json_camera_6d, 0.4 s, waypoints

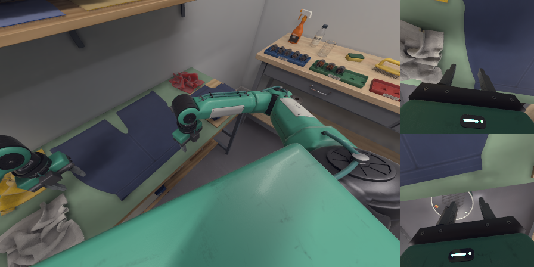R -46 46 578, 0 57 82, 67 -60 43, 55. L -462 168 480, 0 58 82, 66 -61 43, 55. Base. Head -24 55. Camera 1422, 0 -58 -82
{"right": {"position": [-0.046, 0.046, 0.578], "rotation": [-0.739, -0.554, 0.384, 0.674, -0.604, 0.426], "gripper": 0.055}, "left": {"position": [-0.462, 0.168, 0.480], "rotation": [-0.747, -0.544, 0.381, 0.665, -0.608, 0.434], "gripper": 0.055}, "base": [0.000, 0.000, 0.000], "head": [-0.421, 0.952]}

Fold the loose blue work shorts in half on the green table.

{"right": {"position": [-0.045, 0.046, 0.578], "rotation": [-0.739, -0.554, 0.383, 0.674, -0.605, 0.425], "gripper": 0.055}, "left": {"position": [-0.461, 0.167, 0.480], "rotation": [-0.747, -0.545, 0.381, 0.664, -0.609, 0.433], "gripper": 0.055}, "base": [0.042, -0.037, 0.000], "head": [-0.421, 0.952]}
